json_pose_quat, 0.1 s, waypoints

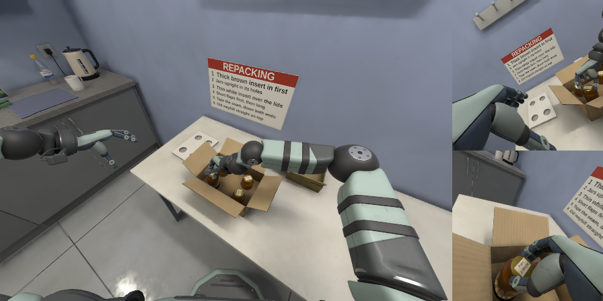R 505 77 123, -9 35 -93, 97 25 0, 33, tips 13 15 104, 21 60 105, 5 61 105, -8 36 47. L 450 338 300, 10 -42 -90, -91 33 -25, 81, tips 13 10 103, 18 -89 104, 3 -89 105, -11 -90 102. Base. Head 2 46. Camera 135 6 648, 69 3 -72, 4 -100 0
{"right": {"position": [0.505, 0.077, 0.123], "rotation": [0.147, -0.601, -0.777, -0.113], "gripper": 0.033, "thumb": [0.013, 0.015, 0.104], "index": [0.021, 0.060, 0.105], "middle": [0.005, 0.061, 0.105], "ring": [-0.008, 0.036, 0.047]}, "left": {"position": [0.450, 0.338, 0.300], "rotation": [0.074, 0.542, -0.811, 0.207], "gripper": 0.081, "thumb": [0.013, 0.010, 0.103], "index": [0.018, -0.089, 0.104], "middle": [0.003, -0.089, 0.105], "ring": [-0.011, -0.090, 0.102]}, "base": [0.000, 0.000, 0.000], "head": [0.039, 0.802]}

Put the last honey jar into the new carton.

{"right": {"position": [0.507, 0.075, 0.116], "gripper": 0.017, "thumb": [0.014, 0.043, 0.096], "index": [0.019, 0.047, 0.101], "middle": [0.005, 0.047, 0.100], "ring": [-0.008, 0.035, 0.048]}, "left": {"position": [0.449, 0.338, 0.300]}, "head": [0.052, 0.810]}
